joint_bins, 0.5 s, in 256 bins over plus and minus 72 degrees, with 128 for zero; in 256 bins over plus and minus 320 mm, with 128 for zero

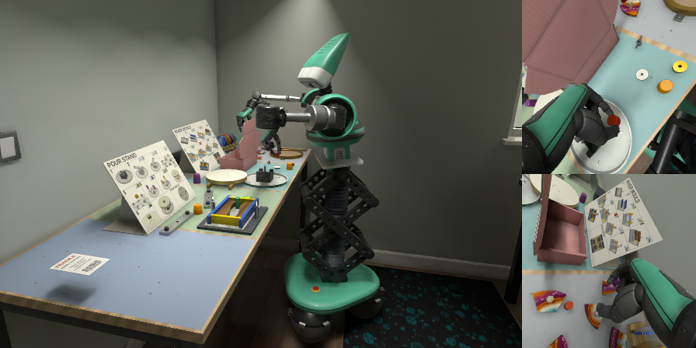R joints 80 93 -69 93 116 -65 -44, 472 -461 173, 0 1 -100, 77 64 1, 27, tips 16 18 124, 15 76 125, 6 44 74, -10 40 66, -22 39 60. L joints 101 21 -92 125 79 -80 70, 291 -59 121, -35 19 -92, -74 55 39, 10, tips 15 -27 124, 16 -60 126, 7 -44 66, -9 -41 59, -21 -40 54. Torso joints 242. Base. Camera 358 1726 546, 1 -96 -29, -100 -1 0

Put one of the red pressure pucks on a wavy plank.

128 128 128 128 128 128 128 71 128 128 128 128 128 128 128 128 128 128 128 128 128 128 128 136 165 121 140 125 113 138 0 128 128 128 128 128 128 128 128 128 128 128 128 128 128 128 128 128 128 128
